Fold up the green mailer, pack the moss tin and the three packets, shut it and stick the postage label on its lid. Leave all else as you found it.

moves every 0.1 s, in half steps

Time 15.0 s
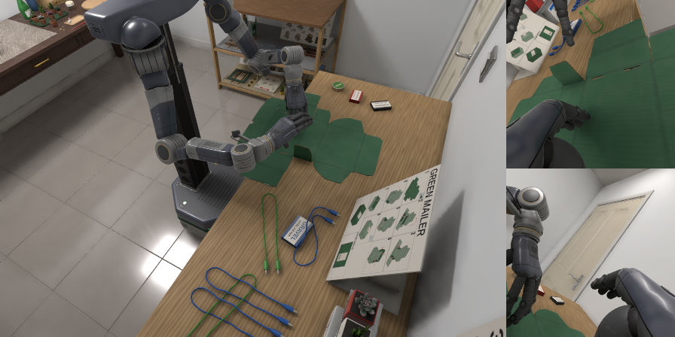C550 R527676437559565548550424541096t515488623i521606624m504606625r487607622l472604602e420686431 L528701483499600505487495599096t515513623i521394624m502394626r487393622l472396602e498688566

R398494507505506493500e437538565 L518500492496548500500
R401496506504506495500e445534573 L519504490496546500500
R403498506504506495500e458532578 L519510490494544500500
R403500506507506494500e470528585 L516520493496538500500
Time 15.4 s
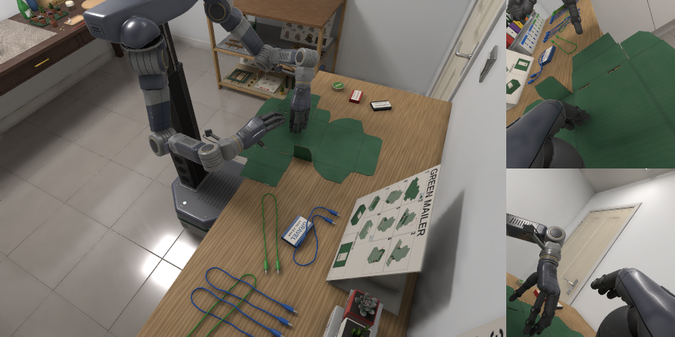C550 R503675438566560546549420535096t516488623i521606624m504606625r487607622l472604602e407694448 L533703480500600501526499597096t515513623i521394624m504394625r487393622l472396602e505682564

R402506508507506494500 L510530496496530500500
R410528514504504495500 L505536498497516501500
R423552519504502495500 L500536500
R435568522505502493500 L497528503
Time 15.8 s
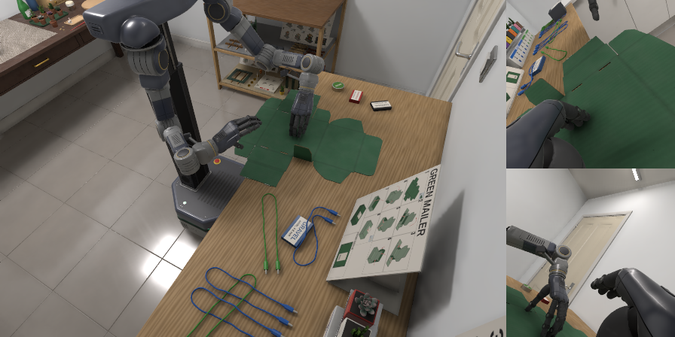C550 R485682441571555545546416530096t515488623i521606624m504606625r487607622l472604602e407698470 L534707479500600497536503593096t515513623i521394624m504394624r487393622l472396602e507681563

R444578523505504493500 L499526504504500500500
R446580522504504495500 L499524502
R449574520504502495500 Lm500499502
R469546513 Lt501499501
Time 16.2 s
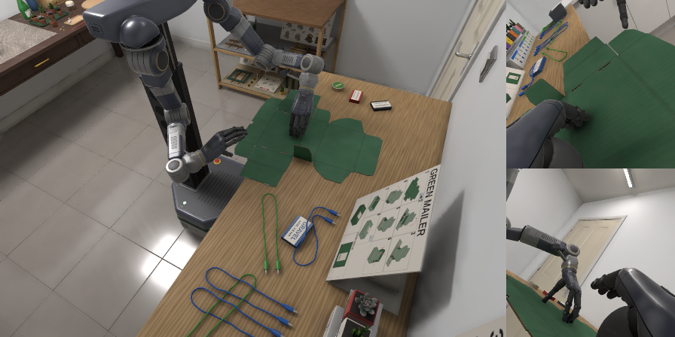C550 R473697446575549544543413525096t515488623i521606624m504606625r487607622l472604602e413696486 L534707479500600497536503593096t515513623i521394624m504394624r487393622l472396602e506682563

R490518504
Lt500498501
hold
Lm499498502
hold
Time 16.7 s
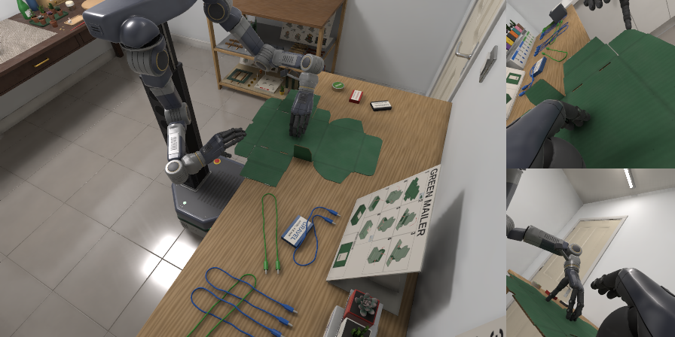C550 R473698446575550544543413526096t515488623i521606624m504606625r487607622l472604602e413696487 L534707479500600497536503593096t515513623i521394624m504394625r487393622l472396602e506682563

hold
R503502497
hold
Lt500498501
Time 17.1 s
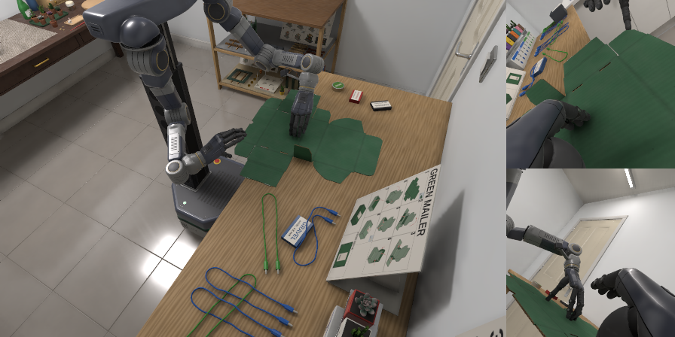C550 R473699446574550544543413526096t515488623i521606624m504606625r487607622l472604602e413696487 L534707479500600496536504593096t515513623i521394624m504394625r487393622l472396602e506682563

hold
hold
R512516496500488500500 Lm498497501
R525528497500476500500
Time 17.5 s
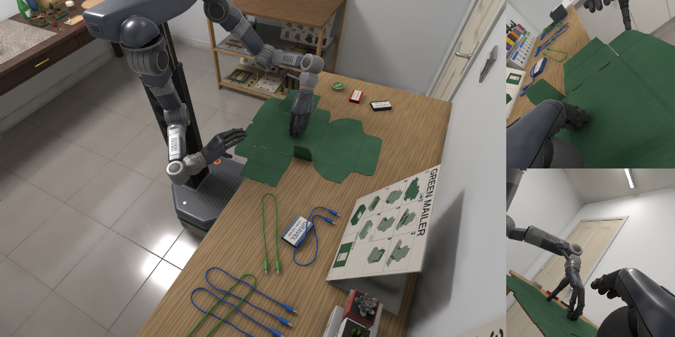C550 R474700446573550547542413527096t515488623i521606624m504606625r487607622l472604602e412697484 L534707479500600496536504593096t515512623i521394624m504394625r487393622l472396602e506682563

R533520515500482500500
R533500535
R526476532499500502500
R516456515
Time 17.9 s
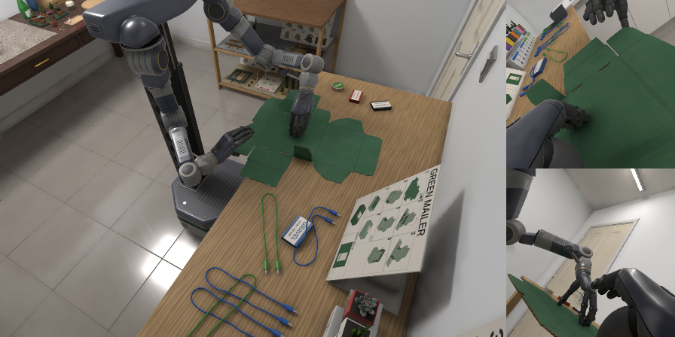C550 R480700451568550553540414531096t516487623i521606624m504606625r487607622l472604602e410697483 L534707479500600496536504593096t515513623i521394624m504394626r487393622l472396602e506682563

R517446507497500503500
R521444506496500505500t499502501
R526448517495500507500
R531456530495500507500
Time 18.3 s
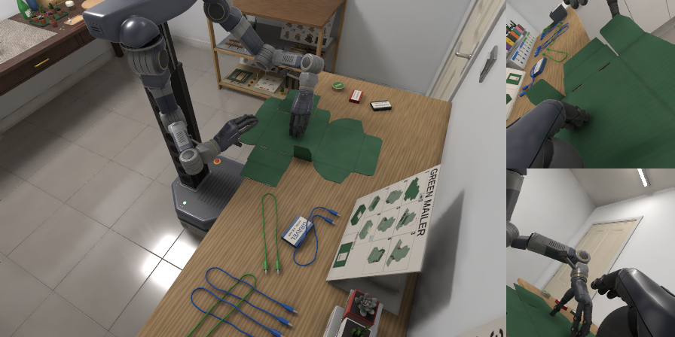C550 R484688454566555551543416534096t515487623i521606624m504606625r487607622l472604602e409697482 L534707479500600496537504593096t515512623i521394624m504394626r487393622l472396602e506682563

R535470542495500507500
R534484550494500509500t500502501e504494527
R530498555494500509500e505492541 Lm499497500
R526512553495502507500t500503501
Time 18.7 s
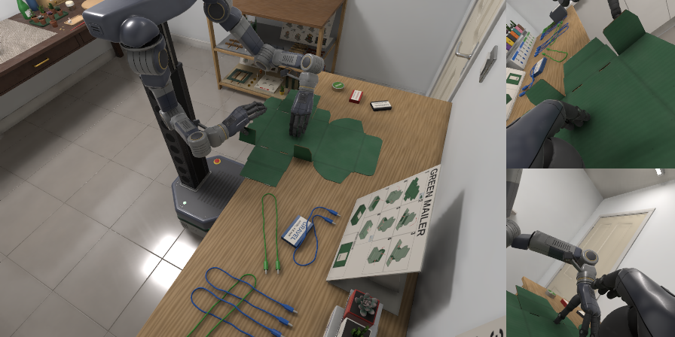C550 R491685464562561549549421538096t514487623i521606624m504606625r487607622l472604602e409696487 L534707479500600496537504593096t515512623i521394624m504394625r487393622l472396602e506682563

R522528552495500507500
R521540545495500507500 Lt501497501
R519552533496500505500t501502501 Lm498497501
R513550520497500503500
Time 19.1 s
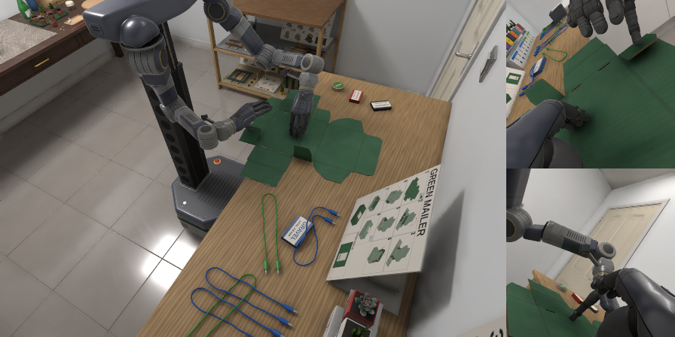C550 R496693474559566546552425540096t514489623i521606624m504606625r487607622l472604602e409694496 L534707479500600497536503593096t515512623i521394624m504393625r487393622l472396602e506681563

R501508498500500500500t501501500
R488462476503500497500
R477440456505502493500t502499500
R468434444505504493500t501499500
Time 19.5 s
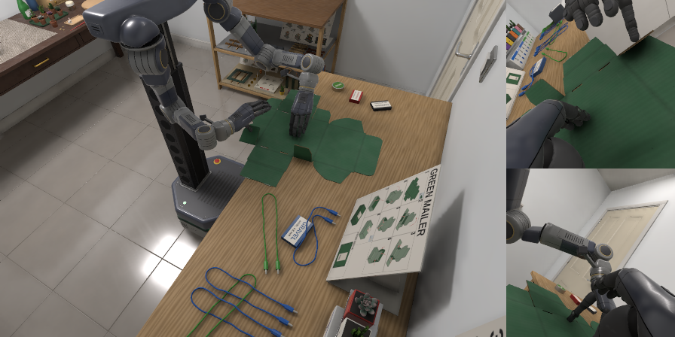C550 R494690472560565546551424540096t515490623i521606624m504606625r487607622l472604602e409695493 L534707480500600497537503593096t515512623i521394624m504393625r487393622l472396602e506681563

R463442431505506493500t500498500 Lt501497501
R461458420508508490500
R463492410510510487500
R466526407511514483500
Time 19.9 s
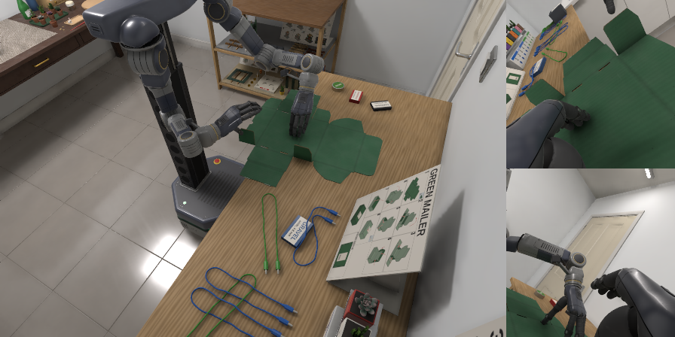C550 R485679454568557545547418532096t515488623i521606624m504606625r487607622l472604602e409697483 L534707479500600497537503593096t515512623i521394624m504393625r487393622l472396602e506681563

R475558421514514480500
R486578443513512479500 Lt501496501
R500584468509510484500
R513576484506506491500
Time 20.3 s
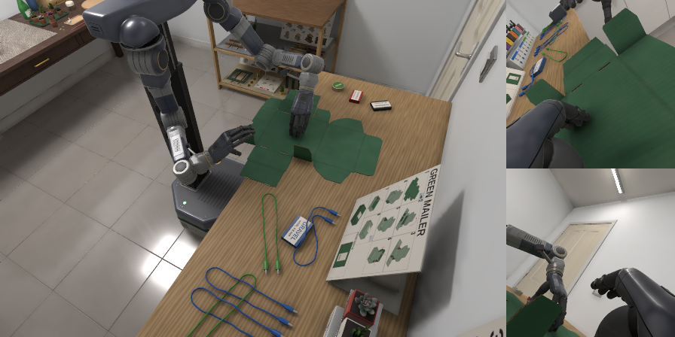C550 R482691441579543543538410521096t515488623i521606624m504606625r487607622l472604602e410697481 L534707479500600497537503593096t515512623i521394624m504393625r487393622l472396602e506682563

R531552493
R545526494500502500500
R548500493499500502500 Lm499498501
R543480494499498504500 Lt501495501
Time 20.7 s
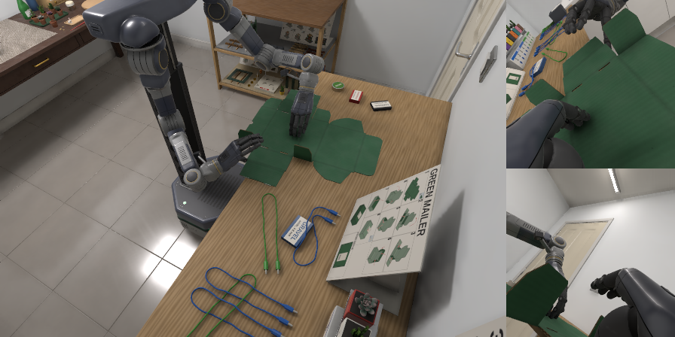C550 R491700440581541543536409519096t516487623i521606624m504606625r487607622l472604602e408698476 L534707480500600496537503593096t515512623i521394624m504393625r487393622l472396602e506682563

R533460498495496507500
R525446508494494510500t499505502
R526442521493492512500t499507503 Lt500495501
R529446529493492512500t498509503
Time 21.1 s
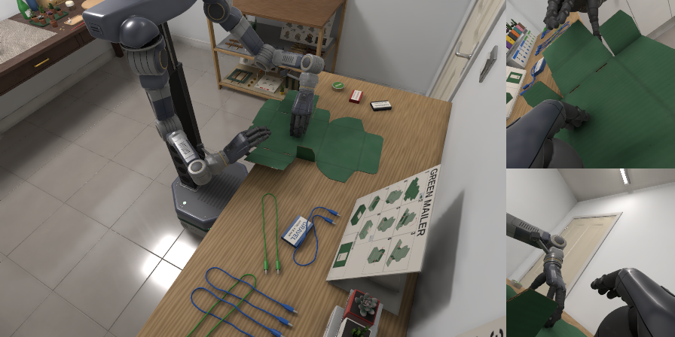C550 R496690441575549544542413525096t517483621i521606624m504606625r487607622l472604602e407698470 L535707479500600496536503593096t516511623i521394624m501392625r487393622l472396602e506682563

R528452537495490507500e493500475 Lt500495501m503499501
R524458542497490501500t498507502e493500480 Lt500495501
R522468548500492500500 Lt500497501m504501502
R518480546500492500500t500506502 Lt499498500m504501502
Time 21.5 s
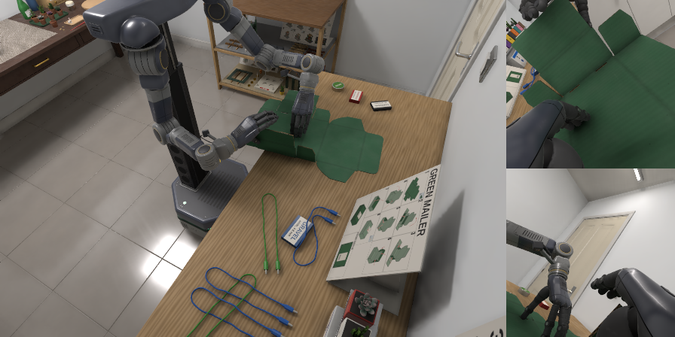C550 R501681450570553548544415530096t513488623i521606624m504606625r487607622l472604602e406698466 L535707479501600497535503593096t516510623i521394624m502392625r487393622l472396602e506682563

R492500510 Lm505502502
R461516469
R439516465499504504500t502502501
R436504483494508510500t503500500 L489518500t498498500m505503501
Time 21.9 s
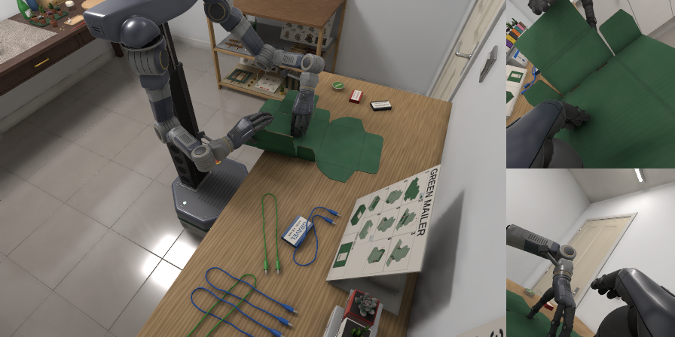C550 R495683448569554548544416531096t513492624i521606624m504606625r487607622l472604602e406698470 L535707479501600496535503594096t517510623i521394624m503392625r487393622l472396602e506682563

R460478508488514519500t503499500 L490482503
R490460524485518526500t501496499 L490440503m505504501
R515462532484518530500 L497406501t499501501m500502500
R534474539486516529500 L499400504500500500500t500503500m497500499
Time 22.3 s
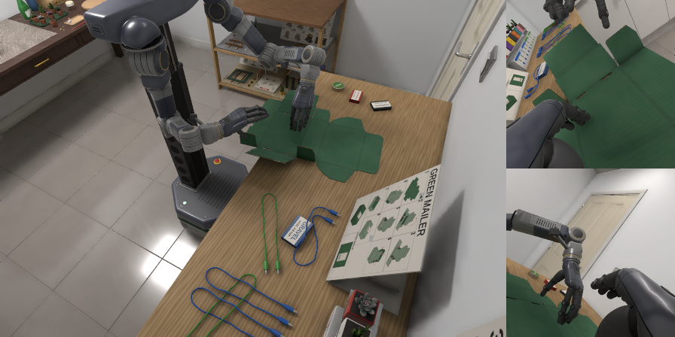C550 R492677451562571534562429533096t515489624i521606624m504606625r487607622l472604602e407698476 L534696479500600499536501593096t515509623i521394624m507395626r487393622l472396602e511678562

R551490546486516529500 L510414517490496503500t500503500e525474508
R564504549486518529500t500499500 L524434531479494504500
R571520550486518529500 L535458542471492508500m499499500
R566534546488516525500e510492420 L536478545467490508500
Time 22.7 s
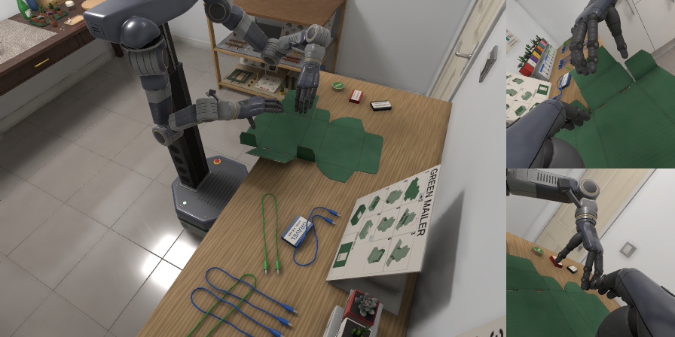C550 R504679460547586519581449530096t515488623i521606624m504606625r487607622l472604602e406698463 L539681484497599485532515594096t515512623i521394624m504394625r487393622l472396602e512676566

R542562530492510514500 L537488547467490508500
R516582513498506506500 L537488547467490508500
R503558508499502502500 L536488549467490508500
R499522504 L536490551467490508500
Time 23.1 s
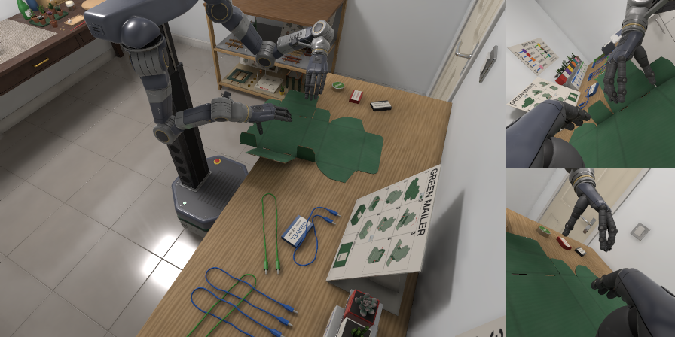C550 R510692464542590514586456527096t515488623i521606624m504606625r487607622l472604602e406698469 L547678494493591460523541588096t515512623i521394624m504393625r487393622l472396602e505682571

L536492549468490509500
L537494547468490509500
R498500499 L537496547467490508500
L538502545469490507500
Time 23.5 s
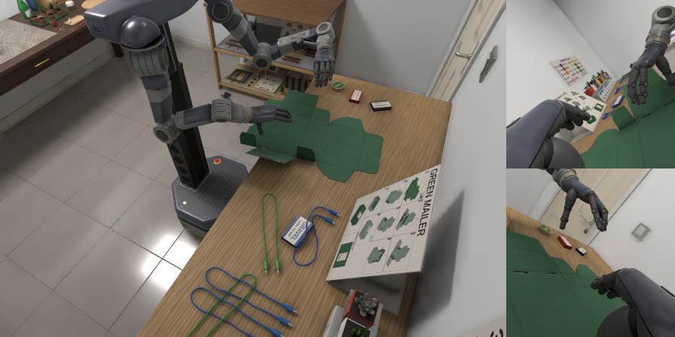C550 R510693464542590513586456527096t515488623i521606624m504606625r487607622l472604602e406698469 L556676504492578437513563576096t515512623i521394624m504393625r487393622l472396602e501685574

L541524527474492507500
L544548503481494505500
L541568478490498503500
L534570464
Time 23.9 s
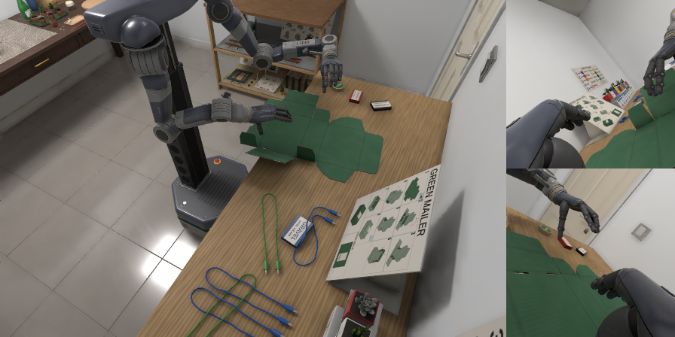C550 R510692464542590513586456527096t515488623i521606624m504606625r487607622l472604602e406698469 L566685505491567426507575566096t515512623i521394624m504393625r487393622l472396602e502684572

L519544473
L504514491
L497500501501498498500
hold
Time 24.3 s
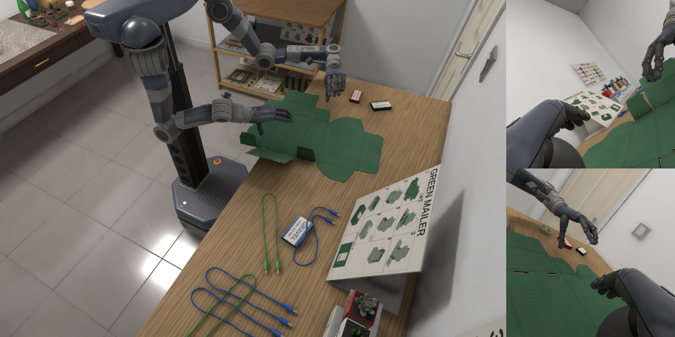C550 R510692464542590513586456527096t515488623i521606624m504606625r487607622l472604602e406698469 L568691502492567426507574566096t515512623i521394624m504393625r487393622l472396602e504683570

L497498501
hold
hold
R496498499
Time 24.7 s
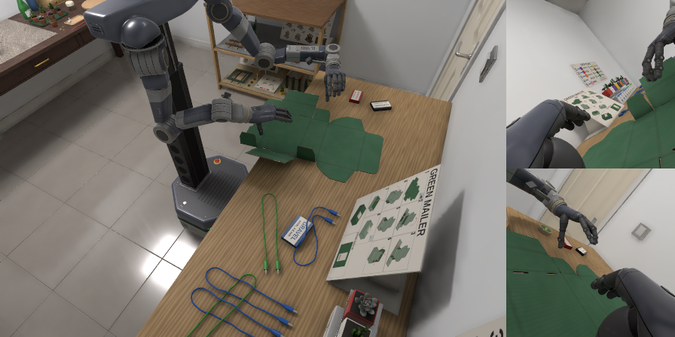C550 R510693464542590513586456527096t515488623i521606624m504606625r487607622l472604602e406698469 L568691502492567426507574567096t515512623i521394624m504393625r487393622l472396602e504683570

hold
hold
hold
R501524492500494500500 L494512500500494500500
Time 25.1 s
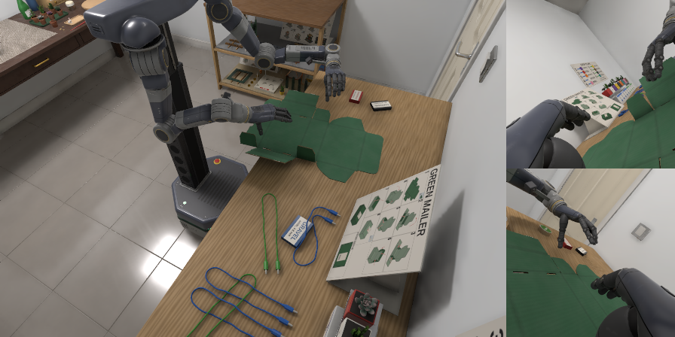C550 R510693464542590513585456528096t515488623i521606624m504606625r487607622l472604602e406698469 L568691502492567426507574567096t515512623i521394624m504393625r487393622l472396602e504683570

R506544485500490500500 L491524501500490500500e475516507
R503540488 L491518501
R499526497
R497518501
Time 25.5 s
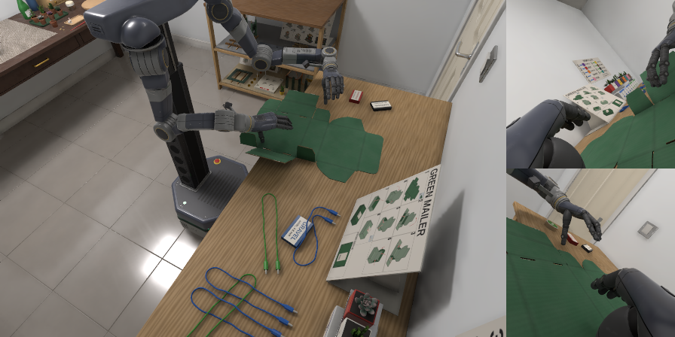C550 R511701462541590515584456531096t515488623i521606624m504606625r487607622l472604602e406698471 L567695502495567426504574567096t515512623i521394624m504393625r487393622l472396602e500686571

R497514501
R498514499
R498514499 L498498495
R498510499 L493498475
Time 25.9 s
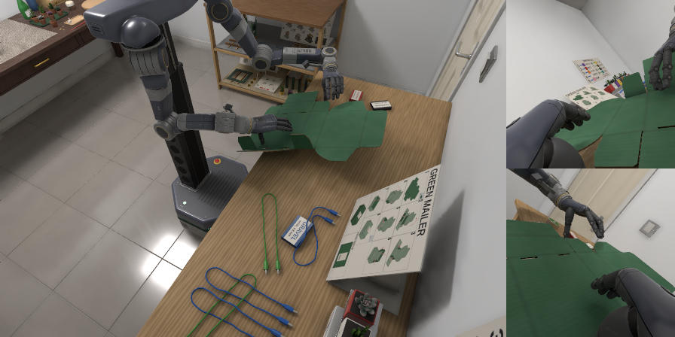C550 R511703462541590515585457531096t515488623i521606624m504606625r487607622l472604602e405698473 L567694501495567426504574567096t515512623i521394624m504393625r487393622l472396602e500685571

R498506499 L487500458
L484500448
R498502499500498500500 L485500451500498500500
R504506501496498511500 L490500470
